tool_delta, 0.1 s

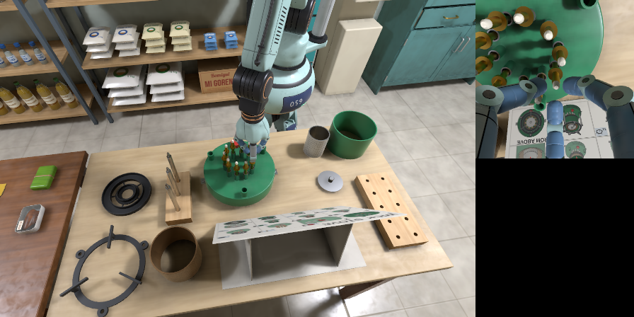R 38 595 476, 3 100 0, 87 -2 -49, 20, tips 0 -18 146, 16 9 146, -15 9 146. Base. Camera 766, -1 80 61, 100 1 0

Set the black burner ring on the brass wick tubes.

R501501466500500500504t500498500i502501500m498501500 B500500500
